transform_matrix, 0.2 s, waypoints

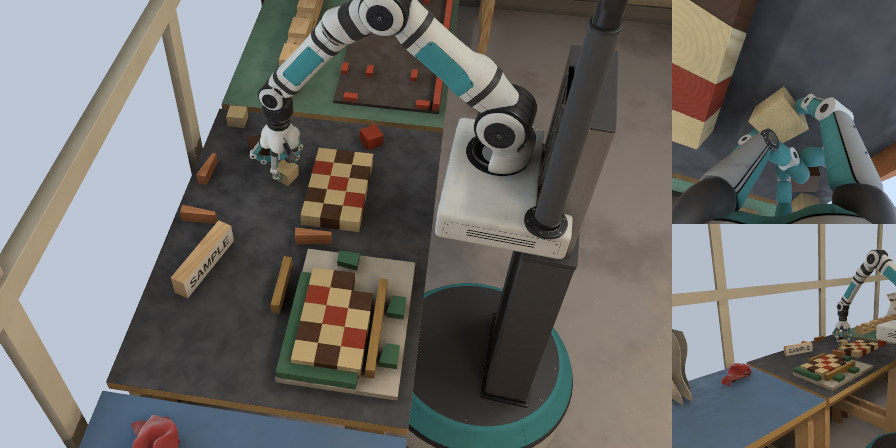R 608 -59 35, 0 0 -100, 95 -32 0, 39, tips 0 28 100, 32 -9 150, 16 22 109, -16 22 109, -31 -9 150. Base. Camera 96 1303 1467, 17 -63 -76, -97 -25 -1
matrix: 0.322 0.947 -0.001 0.608 0.947 -0.322 0.004 -0.059 0.003 -0.003 -1.000 0.035; gripper: 0.039; thumb: 0.000 0.028 0.100; index: 0.032 -0.009 0.150; middle: 0.016 0.022 0.109; ring: -0.016 0.022 0.109; little: -0.031 -0.009 0.150
base: 0.000 0.000 0.000

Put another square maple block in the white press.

matrix: 0.322 0.947 -0.001 0.608 0.947 -0.322 0.004 -0.059 0.003 -0.002 -1.000 0.035; gripper: 0.038; index: 0.023 -0.008 0.149; ring: -0.015 0.021 0.108; little: -0.021 -0.008 0.147
